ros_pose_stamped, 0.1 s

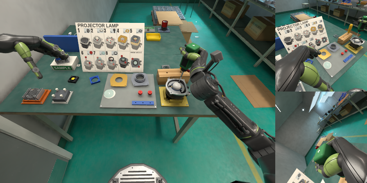R 569 -213 271, 87 50 0, 50 -87 -2, 10, tips 14 29 123, 22 58 124, 5 51 124, -12 56 121, -28 74 109. L 440 292 288, -21 -54 -82, -93 36 1, 96, tips 15 12 123, 21 -106 124, 4 -106 125, -13 -107 122, -28 -104 102. Base. Head -1 51. Camera 98 0 554, 63 -1 -78, -2 -100 0
right_pose: {position: {x: 0.5694, y: -0.2134, z: 0.2712}, orientation: {x: -0.684, y: -0.176, z: -0.682, w: 0.191}}
right_gripper: {position: 0.0103}
right_thumb: {thumb_x: 0.0144, thumb_y: 0.0292, thumb_z: 0.1230}
right_index: {index_x: 0.0217, index_y: 0.0579, index_z: 0.1244}
right_middle: {middle_x: 0.0048, middle_y: 0.0512, middle_z: 0.1243}
right_ring: {ring_x: -0.0122, ring_y: 0.0558, ring_z: 0.1208}
right_little: {little_x: -0.0276, little_y: 0.0736, little_z: 0.1091}
left_pose: {position: {x: 0.4402, y: 0.2924, z: 0.2875}, orientation: {x: 0.540, y: -0.786, z: 0.168, w: 0.251}}
left_gripper: {position: 0.0960}
left_thumb: {thumb_x: 0.0150, thumb_y: 0.0120, thumb_z: 0.1231}
left_index: {index_x: 0.0211, index_y: -0.1057, index_z: 0.1242}
left_middle: {middle_x: 0.0040, middle_y: -0.1062, middle_z: 0.1253}
left_ring: {ring_x: -0.0126, ring_y: -0.1069, ring_z: 0.1215}
left_little: {little_x: -0.0281, little_y: -0.1044, little_z: 0.1022}
base: {forward: 0.0000, left: 0.0000, turn_left: 0.000}
head: {pan: -0.015, tilt: 0.887}

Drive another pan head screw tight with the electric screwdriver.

right_pose: {position: {x: 0.5694, y: -0.2135, z: 0.2762}, orientation: {x: -0.682, y: -0.182, z: -0.681, w: 0.192}}
right_gripper: {position: 0.0000}
right_thumb: {thumb_x: 0.0136, thumb_y: 0.0556, thumb_z: 0.1146}
right_index: {index_x: 0.0205, index_y: 0.0440, index_z: 0.1194}
right_middle: {middle_x: 0.0048, middle_y: 0.0490, middle_z: 0.1234}
right_ring: {ring_x: -0.0117, ring_y: 0.0522, ring_z: 0.1195}
right_little: {little_x: -0.0268, little_y: 0.0726, little_z: 0.1092}
left_pose: {position: {x: 0.4402, y: 0.2925, z: 0.2874}, orientation: {x: 0.540, y: -0.786, z: 0.168, w: 0.251}}
base: {forward: 0.0002, left: 0.0001, turn_left: 0.000}
